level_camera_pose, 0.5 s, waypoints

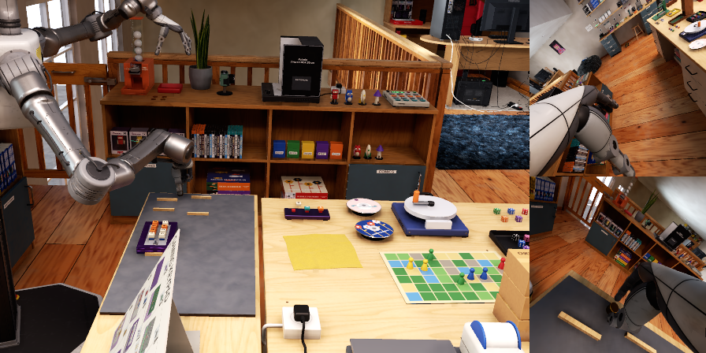R -270 773 1766, 0 100 7, -2 -7 100, 12, tips 15 31 134, 17 72 135, 7 47 80, -11 44 71. L -349 365 2177, 0 100 0, -93 0 -37, 104, tips 9 10 133, 25 -112 135, 6 -113 135, -11 -113 131. Base. Camera 804, 1 37 93, 100 -4 0
R433693692500600507498493600012t500500500i500500500m500500500r500500500 L413591794500600500407500463104t500500500i500500500m500500500r500500500 B500500500

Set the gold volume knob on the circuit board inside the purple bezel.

R433694691500600507498493600002t501506500i500494500m500500499
